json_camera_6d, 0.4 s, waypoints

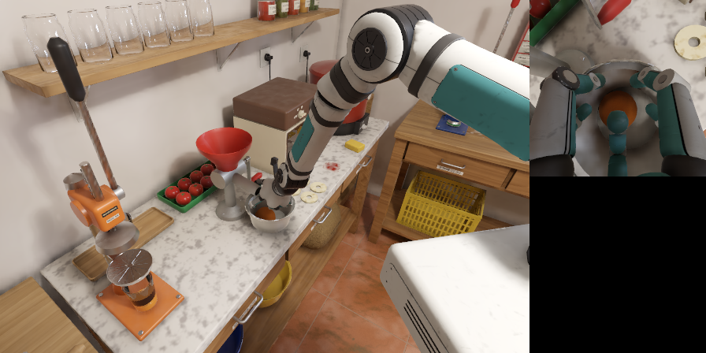R 9 83 1006, -27 34 90, 64 76 -10, 57, tips 0 -39 146, 37 -12 147, 31 39 148, 12 -17 93, -45 -16 148. Camera 1607, -1 -81 -59
{"arm": {"position": [0.009, 0.083, 1.006], "rotation": [0.719, -0.552, 0.423, 0.642, 0.760, -0.099], "gripper": 0.057, "thumb": [0.000, -0.039, 0.146], "index": [0.037, -0.012, 0.147], "middle": [0.031, 0.039, 0.148], "ring": [0.012, -0.017, 0.093], "little": [-0.045, -0.016, 0.148]}}

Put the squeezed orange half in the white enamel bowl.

{"arm": {"position": [0.032, 0.061, 0.945], "rotation": [0.718, -0.552, 0.423, 0.642, 0.760, -0.098], "gripper": 0.057, "thumb": [0.000, -0.039, 0.146], "index": [0.037, -0.012, 0.147], "middle": [0.029, 0.040, 0.148], "ring": [0.012, -0.017, 0.093], "little": [-0.046, -0.016, 0.147]}}
